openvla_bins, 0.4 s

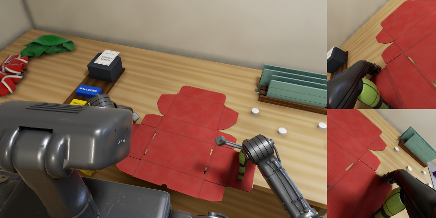R 272 188 933, -1 76 65, 36 -61 71, 96, tips 15 -12 123, 21 106 124, 4 106 125, -13 107 122, -28 104 102. L -142 79 1054, -1 75 66, -35 62 -71, 96, tips 15 12 123, 21 -106 124, 4 -105 126, -13 -107 122, -28 -104 102. Base. Camera 1618, -2 -71 -71

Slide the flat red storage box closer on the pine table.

128 128 128 128 128 128 195 174 174 118 131 148 116 128 146 124 127 138 124 126 132 126 128 128 128 128 128 128 255 128 128 128 128 128 128 128 128 128 128 128 128 128 128 128 128 128 128
